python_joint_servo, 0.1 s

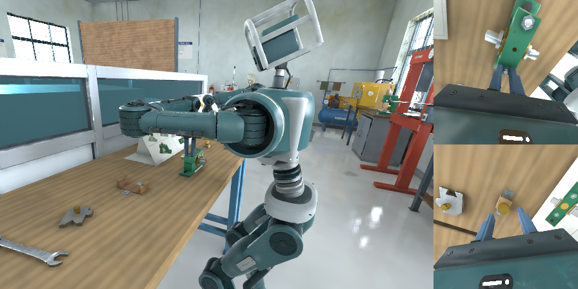R joints 110 57 -118 101 -81 78 -93, 464 -303 78, 1 0 -100, 72 69 0, 49. L joints 89 26 -86 117 91 -95 -164, 351 49 97, 0 1 -100, -97 -25 0, 16. Torso joints 356. Base. Camera -109 756 412, 41 -86 -31, -89 -44 6
right.servo_j([1.925, 0.994, -2.051, 1.762, -1.417, 1.356, -1.631])
right.gripper.move(0.049)
left.servo_j([1.545, 0.448, -1.499, 2.040, 1.581, -1.650, -2.865])
left.gripper.move(0.016)
torso.move(0.356)
base.move(0.000, 0.000, 0.000)

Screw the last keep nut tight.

left.servo_j([1.545, 0.451, -1.498, 2.043, 1.580, -1.650, -2.864])
left.gripper.move(0.027)
